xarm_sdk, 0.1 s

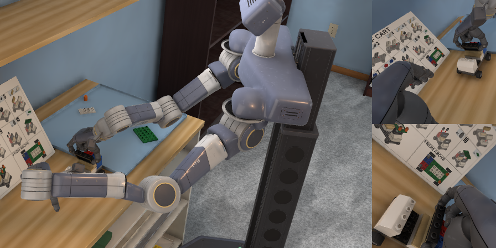R 550 70 88, 1 -11 -99, 93 -38 5, 38, tips 15 11 115, 16 82 117, 7 45 63, -10 43 56, -22 42 51. L 583 337 170, -11 -34 -94, -50 83 -24, 96, tips 15 12 123, 21 -106 124, 4 -106 125, -13 -107 122, -28 -104 102. Base. Camera 258 1388 1098, -1 -85 -53, -99 -5 11
right.set_servo_cartesian([550.2, 69.8, 87.8, 177.2, 5.9, 67.6])
right.set_gripper_position(335)
right.move_thumb(14.9, 10.6, 115.4)
right.move_index(15.8, 82.1, 116.7)
right.move_middle(6.6, 44.8, 63.0)
right.move_ring(-9.7, 42.9, 56.2)
right.move_little(-21.8, 41.6, 51.1)
left.set_servo_cartesian([582.9, 336.8, 170.4, -165.6, -15.0, -153.0])
left.set_gripper_position(850)
left.move_thumb(15.1, 12.0, 123.1)
left.move_index(21.1, -105.7, 124.2)
left.move_middle(4.0, -106.2, 125.3)
left.move_ring(-12.5, -106.9, 121.5)
left.move_little(-28.1, -104.4, 102.2)
base.move(0.0, 0.0, 0.0)

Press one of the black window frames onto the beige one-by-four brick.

right.set_servo_cartesian([549.7, 70.1, 86.0, 177.3, 5.9, 67.8])
right.set_gripper_position(205)
right.move_thumb(19.3, 45.7, 106.5)
right.move_index(19.7, 49.0, 105.6)
right.move_middle(6.6, 44.3, 63.4)
right.move_ring(-9.8, 43.2, 56.1)
right.move_little(-21.4, 41.6, 51.1)
left.set_servo_cartesian([583.1, 336.8, 170.0, -165.6, -15.0, -153.0])
